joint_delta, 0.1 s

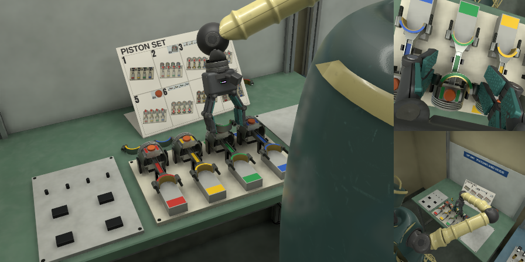R joints 111 41 55 108 -61 -72 -113, 636 -161 118, -32 8 -94, 24 97 0, 75. Torso joints 740. Base. Camera -108 410 675, 72 -46 -52, -56 -82 -5

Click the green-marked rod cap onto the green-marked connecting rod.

R510517495576485519546490 B500500500
